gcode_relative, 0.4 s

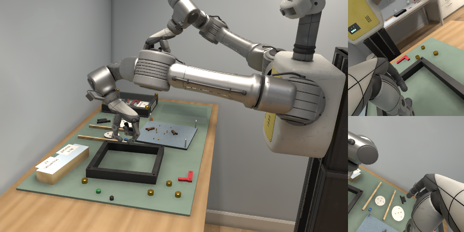R 558 -194 324, 0 1 -100, 99 -13 0, 60, tips 10 -1 134, 17 103 136, 6 47 80, -11 43 72. L 607 50 94, 1 11 -99, 99 -10 0, 6, tips 17 -34 122, 18 -67 124, 6 -47 80, -11 -43 71. Base. Camera 296 1176 635, 12 -93 -35, -99 -15 6

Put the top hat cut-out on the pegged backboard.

T1 G91 G1 X56.2 Y-30.3 Z-62.4 A1.4 B-0.5 C-10.0 S38.8
T1 M100 (thumb) 2.6 11.9 -7.5
T1 M100 (index) 0.1 -13.6 -8.6
T2 G91 G1 X3.2 Y13.7 Z8.6 A-2.2 B-0.2 C34.5 S6.5
